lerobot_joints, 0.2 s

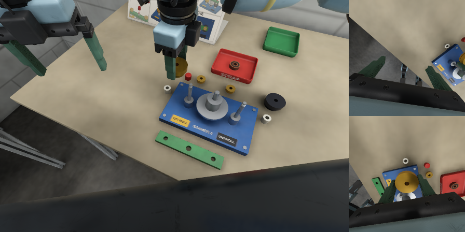R joints 133 20 -92 93 -79 92 15, 510 -53 122, 0 -1 -100, 85 -53 1, 56. L joints 140 39 -88 108 -72 98 -110, 469 165 185, 0 0 -100, 0 -100 0, 110. Torso joints 341. Camera 202 -8 404, 50 -6 -86, -13 -99 0
{"right_j1.pos": 133.1, "right_j2.pos": 19.9, "right_j3.pos": -91.5, "right_j4.pos": 93.1, "right_j5.pos": -79.4, "right_j6.pos": 92.1, "right_j7.pos": 15.0, "right_grip.pos": 50, "left_j1.pos": 139.8, "left_j2.pos": 39.2, "left_j3.pos": -88.1, "left_j4.pos": 107.6, "left_j5.pos": -72.3, "left_j6.pos": 98.3, "left_j7.pos": -110.0, "left_grip.pos": 100, "t1.pos": 340.6}

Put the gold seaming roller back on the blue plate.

{"right_j1.pos": 134.8, "right_j2.pos": 25.0, "right_j3.pos": -89.8, "right_j4.pos": 102.9, "right_j5.pos": -76.9, "right_j6.pos": 93.5, "right_j7.pos": 20.1, "right_grip.pos": 40, "left_j1.pos": 139.8, "left_j2.pos": 39.2, "left_j3.pos": -88.1, "left_j4.pos": 107.6, "left_j5.pos": -72.3, "left_j6.pos": 98.3, "left_j7.pos": -110.0, "left_grip.pos": 100, "t1.pos": 340.6}
